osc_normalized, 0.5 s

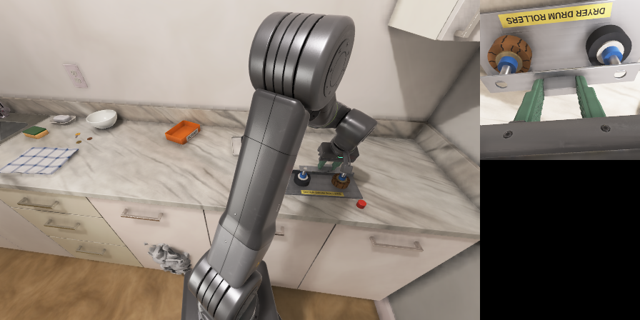R 398 -403 107, 32 -7 -94, 22 98 0, 38. Base. Camera -86 -13 600, 75 -10 -66, -13 -99 0

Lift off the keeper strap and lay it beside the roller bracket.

[-0.036, 0.009, 0.020, 0.000, 0.000, 0.000, 1.00, 0.000, 0.000, 0.000]
